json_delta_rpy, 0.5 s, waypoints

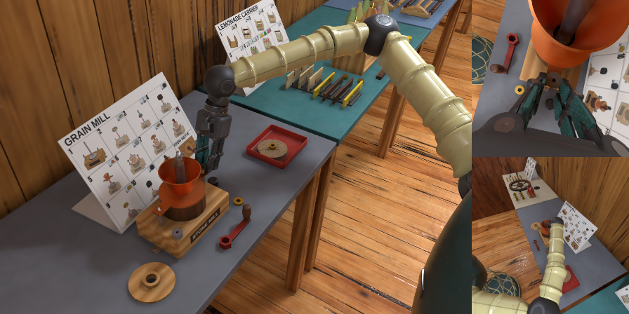R 768 -212 145, 9 30 -95, 96 -27 0, 25. Base. Camera 398 615 903, 25 -73 -63, -95 -33 0

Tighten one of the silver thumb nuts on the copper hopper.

{"arm": {"position": {"x": -12.4, "y": 11.8, "z": 0.1}, "rotation": {"roll": -0.2, "pitch": 0.7, "yaw": -45.8}, "grip": 0.00}}
